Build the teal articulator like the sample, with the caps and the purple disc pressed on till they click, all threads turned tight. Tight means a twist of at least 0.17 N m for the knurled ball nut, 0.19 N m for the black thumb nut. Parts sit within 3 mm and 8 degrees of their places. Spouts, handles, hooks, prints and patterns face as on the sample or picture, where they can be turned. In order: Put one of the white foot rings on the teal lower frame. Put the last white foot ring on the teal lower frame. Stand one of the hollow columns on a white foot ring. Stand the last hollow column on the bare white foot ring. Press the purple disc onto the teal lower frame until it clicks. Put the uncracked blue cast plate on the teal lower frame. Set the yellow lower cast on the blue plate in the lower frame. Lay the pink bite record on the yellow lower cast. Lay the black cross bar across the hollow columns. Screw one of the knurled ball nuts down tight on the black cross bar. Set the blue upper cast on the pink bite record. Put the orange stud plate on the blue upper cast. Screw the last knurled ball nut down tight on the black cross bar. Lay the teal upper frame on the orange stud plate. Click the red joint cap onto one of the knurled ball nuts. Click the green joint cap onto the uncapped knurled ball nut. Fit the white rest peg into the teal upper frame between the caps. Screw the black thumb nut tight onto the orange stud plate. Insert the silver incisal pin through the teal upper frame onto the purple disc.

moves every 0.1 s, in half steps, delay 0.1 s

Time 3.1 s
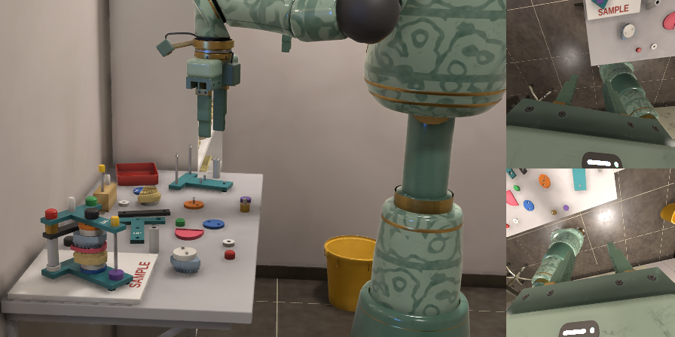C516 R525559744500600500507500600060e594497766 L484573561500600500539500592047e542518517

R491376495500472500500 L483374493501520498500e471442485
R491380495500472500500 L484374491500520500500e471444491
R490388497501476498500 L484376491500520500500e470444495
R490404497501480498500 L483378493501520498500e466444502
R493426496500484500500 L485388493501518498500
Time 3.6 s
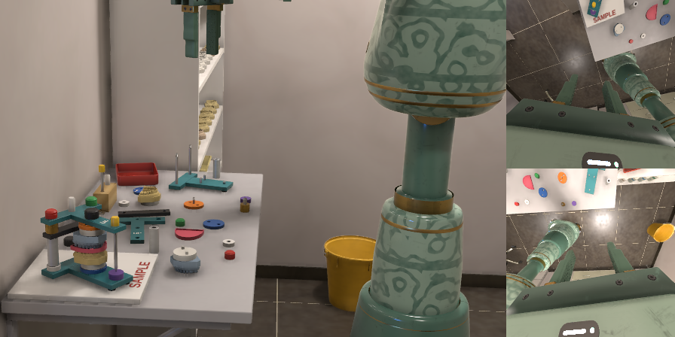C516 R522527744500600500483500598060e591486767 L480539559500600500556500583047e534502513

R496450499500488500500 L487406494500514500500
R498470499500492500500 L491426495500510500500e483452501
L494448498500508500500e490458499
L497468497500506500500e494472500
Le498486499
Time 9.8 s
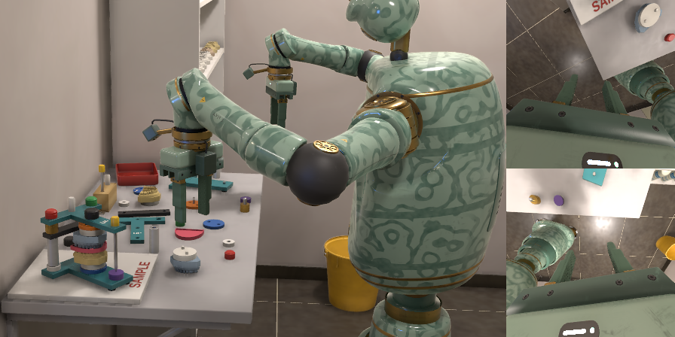C516 R521614744500600500475500597060e587574772 L477614558500600500566500575047e527577509

L507554464
L507572454
L509580448
L509580448
L507570454
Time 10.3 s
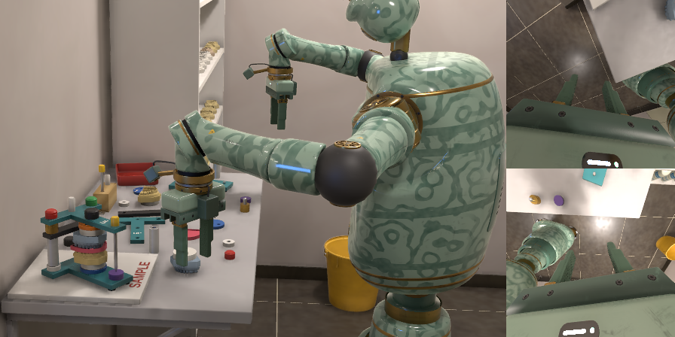C516 R521614744500600500475500597060e587574772 L479632547500600500566500575047e536576505

L505558462
L504542472
L505526483
L502510492
hold
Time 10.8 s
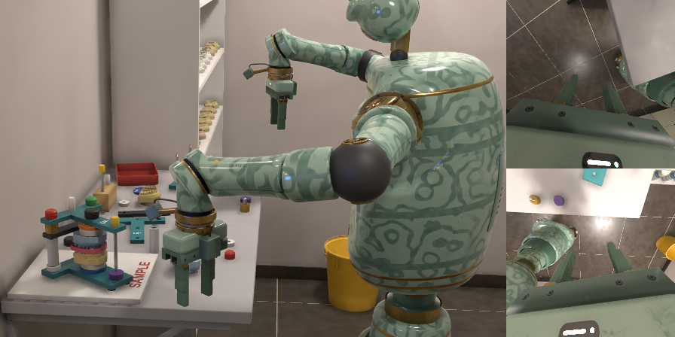C516 R521614744500600500475500597060e587574772 L480644539500600500566500575047e541574503

hold
hold
B501495500
B502487500
B504478501
B506470501
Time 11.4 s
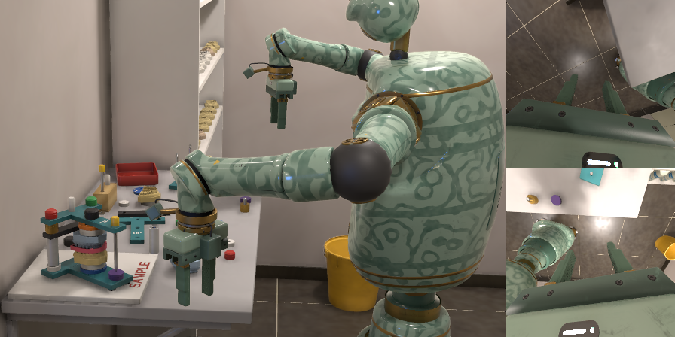C516 R521613747500600500475500597060e587574775 L480644542500600500566500575047e541574505

B508462501
B509455502
B510448502
B512443502
B513438502
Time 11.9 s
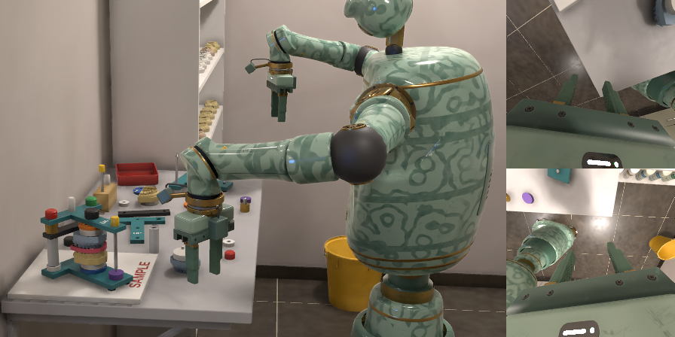C516 R523614771500600500474500597060e588574797 L482644566500600500565500576047e544574527

B513435503
B513434503
B513433502
B513433502
B513435502
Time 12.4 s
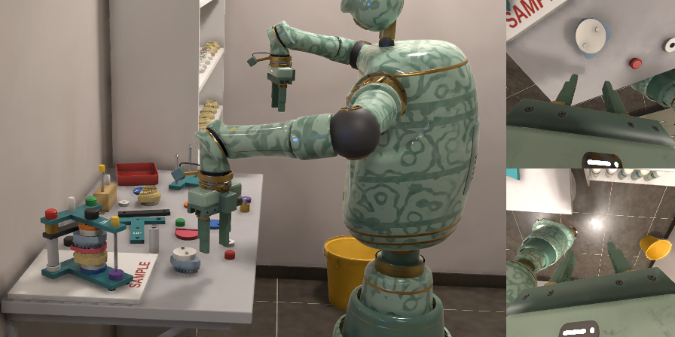C516 R524614807500600500473500596060e589574833 L485644601500600500564500576047e547574563

B512439502
B511443502
B510448502
B509455502
B508462501
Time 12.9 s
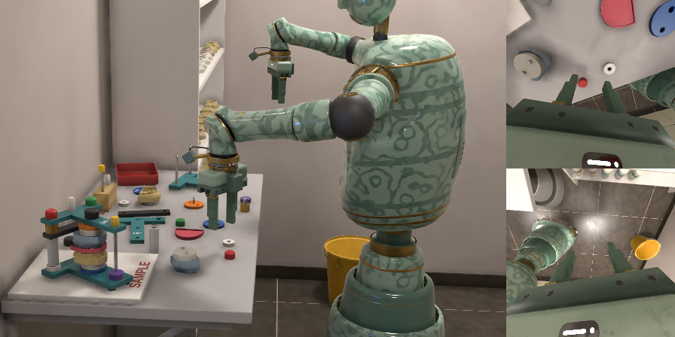C516 R525614839500600500473500596060e589574866 L488644633500600500564500577047e550574596

B506470501
B504478501
B502487501
hold
hold
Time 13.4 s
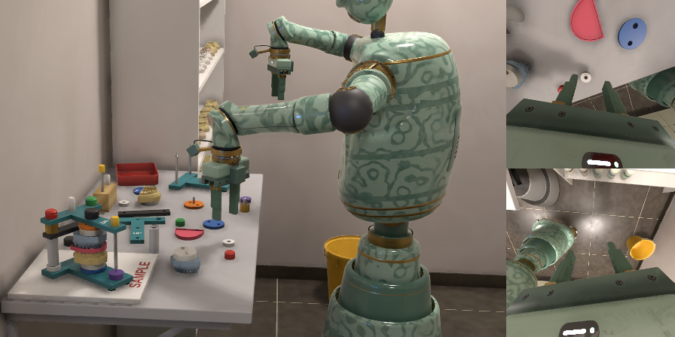C516 R525614851500600499472501596060e590574881 L489644645500600500564501577047e551574611

L506516487 B500500500
L512530481
L512530481
L509524484
L505512489
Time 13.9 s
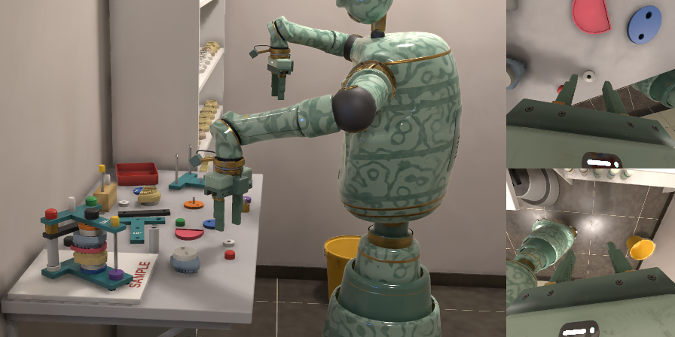C516 R525614851500600500472500596060e590574881 L491650641500600500564500577047e553573611

hold
hold
hold
L500500500
hold
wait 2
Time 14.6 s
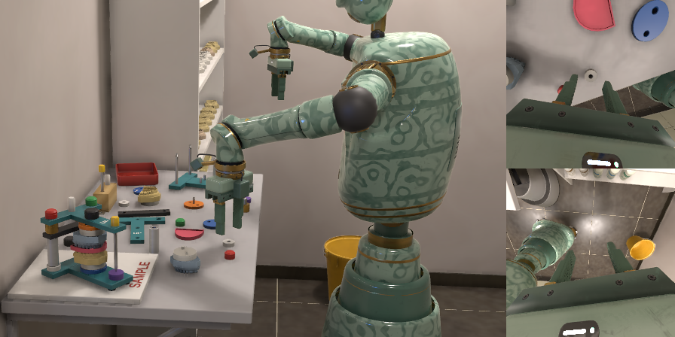C516 R525614851500600500472500596060e590574881 L491651641500600500564500577047e553573611

L502516501
L502534501
L502534501
L502526501
L502514501
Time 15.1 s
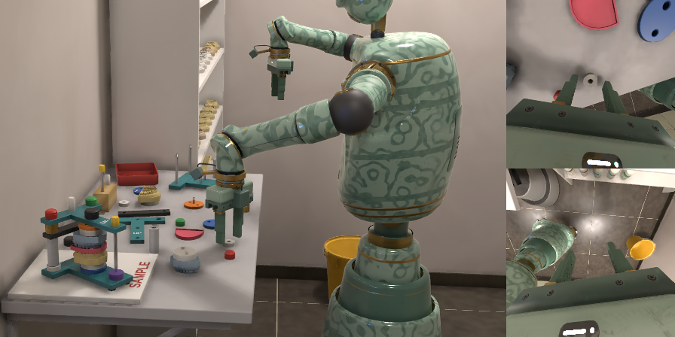C516 R525614851500600500472500596060e590574881 L492657641500600500564500577047e552574611

hold
hold
L502498499501500498460
L502498499501500498460
L500500500500500500460
hold
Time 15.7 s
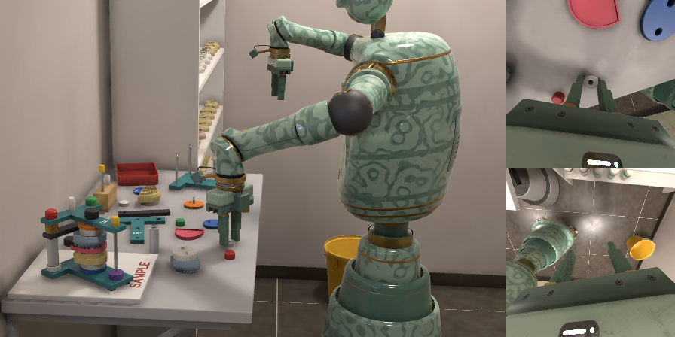C516 R525614851500600500472500596060e590574881 L492658641501600500564500577025e551575611

hold
hold
L498488508
L492476519
L482472547
L471474575
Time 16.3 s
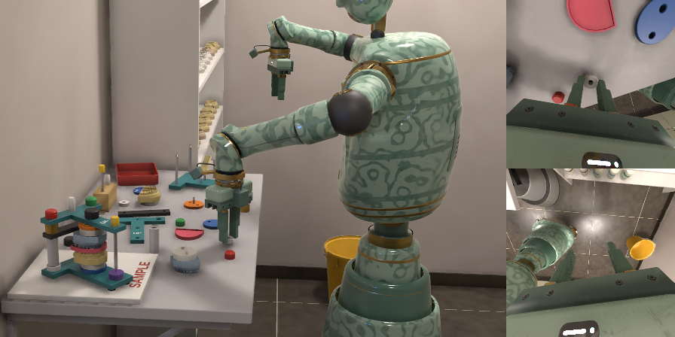C516 R525614851500600500472500596060e590574881 L491656642500600500564500577024e551575611

L464472592
L460470599
L459470601
L461470601
L461470603e421522556
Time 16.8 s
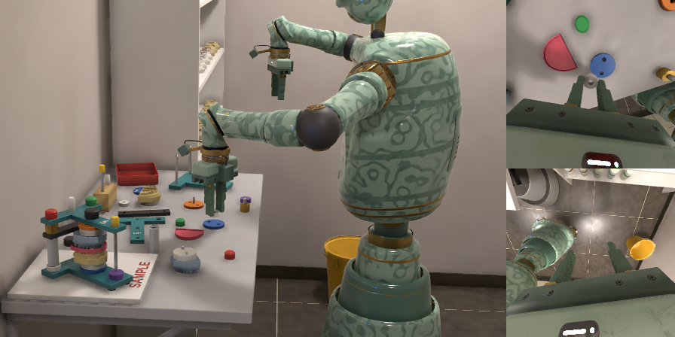C516 R525614851500600500472500596060e590574881 L481648667501600500563500577024e535586618

L461470601
L461470601
L461470601
L461470601
L459470601
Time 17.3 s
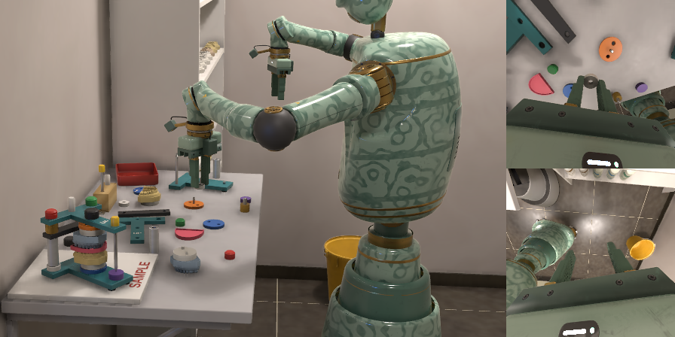C516 R525614851500600500472500596060e590574881 L470640695501600500563499577024e513590637

L461470601
L461468601501502502500
L461470601
L460470599
L465474590
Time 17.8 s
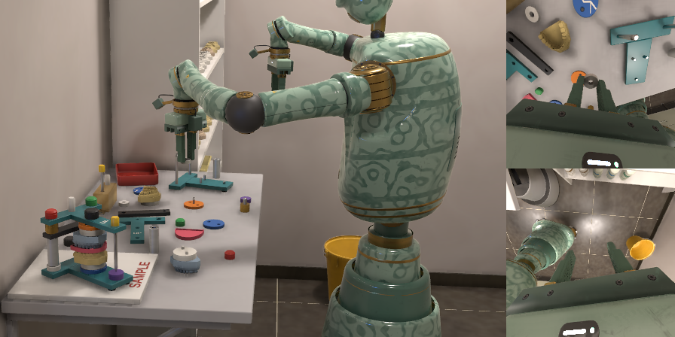C516 R525614851500600500472500596060e590574881 L460632723501600500564499577024e498586662

L470478579
L479486556
L486492533
L493498515
hold
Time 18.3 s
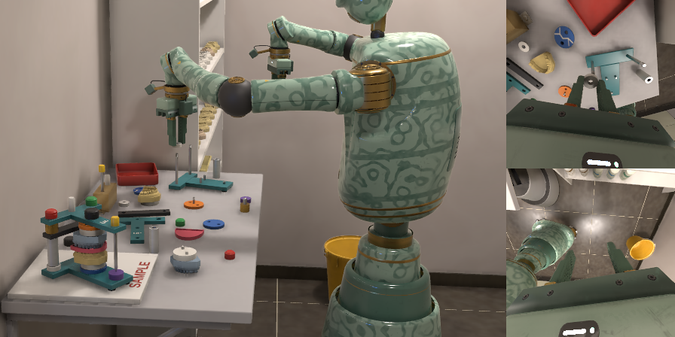C516 R525614851500600500472500596060e590574881 L452627741500600500564500577024e494582683

L501500498
hold
hold
hold
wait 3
L504510501
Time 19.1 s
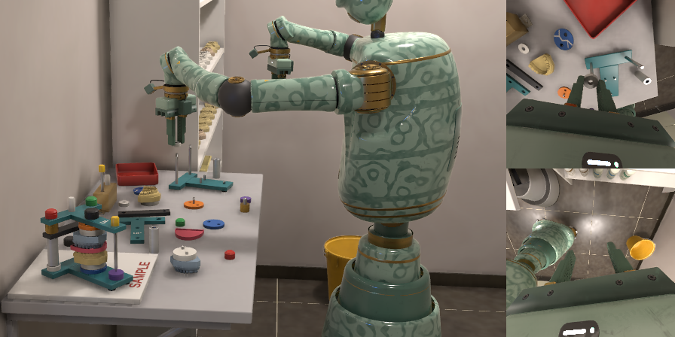C516 R525614851500600500472500596060e590574881 L452627742500600501564500577024e494582683

L505520504
L503522503
L502518501
L502514499
L501512498
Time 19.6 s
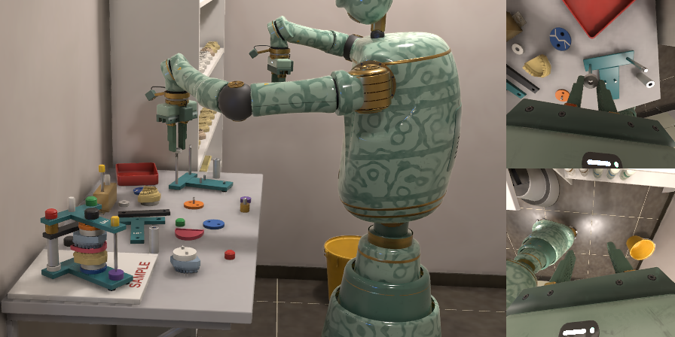C516 R525614851500600500472500596060e590574881 L453632742500600500564500577024e494585683

L500510500
L500506500
L502502501
hold
L501500498
hold
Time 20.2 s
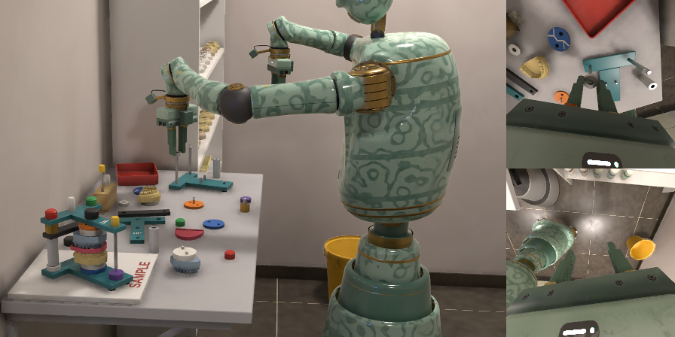C516 R525614851500600500472500596060e590574881 L453634742500600501564500577024e495586683

L500502500
L502520501
L502540501
L501556498e507540504
L500562500499500502500
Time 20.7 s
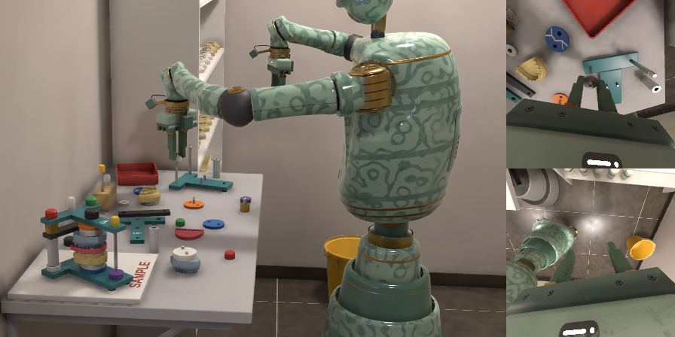C516 R525614851500600500472500596060e590574881 L453639742500600500564500577024e495589684

L502560501
L502554501
L500536500500500500500
L500520500
hold
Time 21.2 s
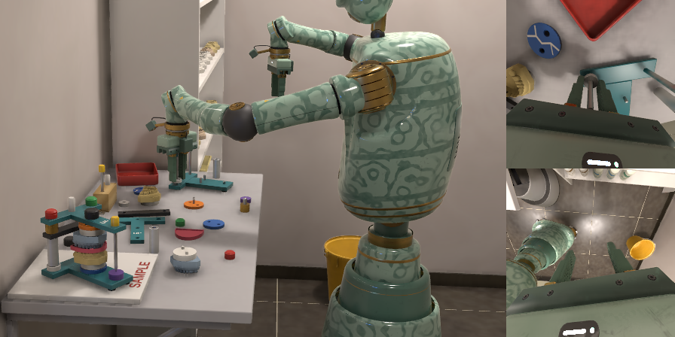C516 R525614851500600500472500596060e590574881 L453653742500600500564500577024e497598685

hold
hold
L502500499500500500515
hold
hold
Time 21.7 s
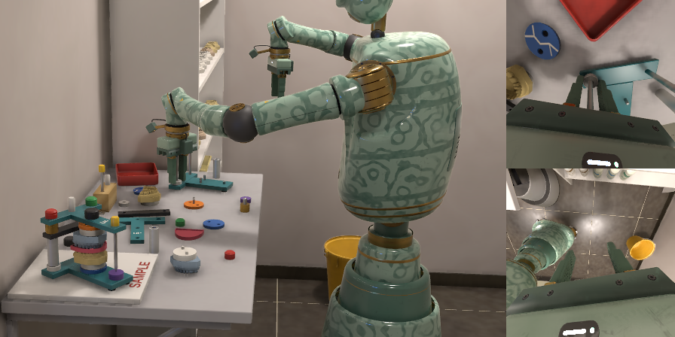C516 R525614851500600500472500596060e590574881 L453654742500600500564500577039e497598685

hold
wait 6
L500478500
L501456498
L501442498
L502436501
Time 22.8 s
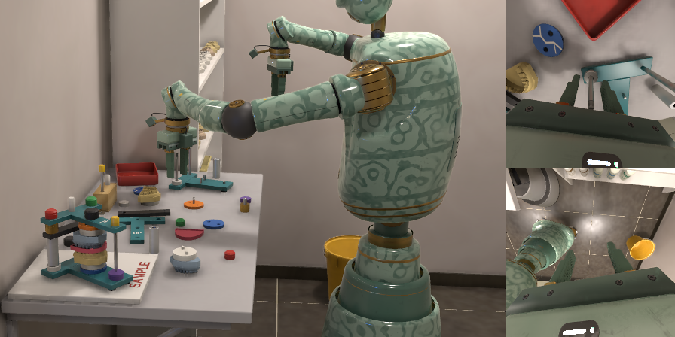C516 R525614851500600500472500596060e590574881 L453648742500600500564500577039e497596684

L502434501
L499434498500498500508
L488438484501492502500
L474448467503484505500
L456476445506472508500
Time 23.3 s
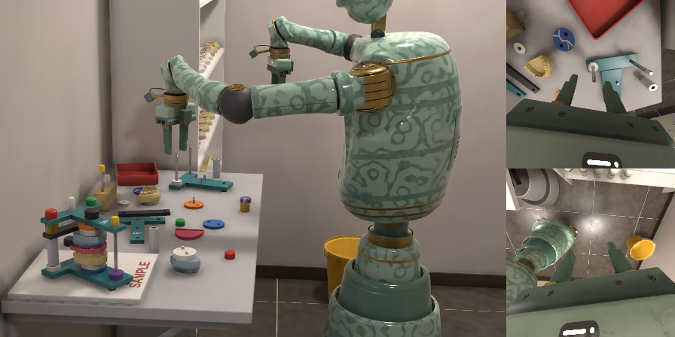C516 R525614851500600500472500596060e590574881 L451631740498600501561500579047e495586682

L441504426507464511500
L434530420507460512500
L436546422506460514500
L439554423504462514500
L441554424504464514500
